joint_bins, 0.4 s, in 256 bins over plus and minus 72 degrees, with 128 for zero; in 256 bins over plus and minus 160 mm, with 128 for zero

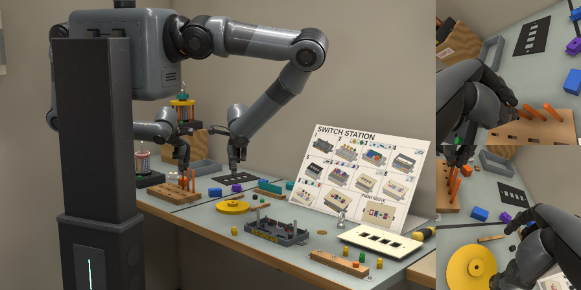R joints 21 88 -87 132 -22 -36 94, 340 -209 141, 0 0 -100, 93 37 0, 46, tips 16 4 123, 27 88 125, 6 44 75, -13 40 66. L joints 12 29 -70 110 -16 -82 86, 401 20 111, 0 -1 -100, -99 -14 0, 0, tips 16 -37 124, 24 -54 125, 6 -54 125, -13 -40 67. Torso joints 894. Base. Camera -1151 -834 581, 89 41 -21, 42 -91 -1

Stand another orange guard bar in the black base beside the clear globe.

128 128 128 128 128 128 128 122 128 128 128 128 128 128 128 128 128 128 128 128 128 128 128 129 128 127 127 2 129 127 127 128 129 127 128 128 127 128 128 126 128 128 128 128
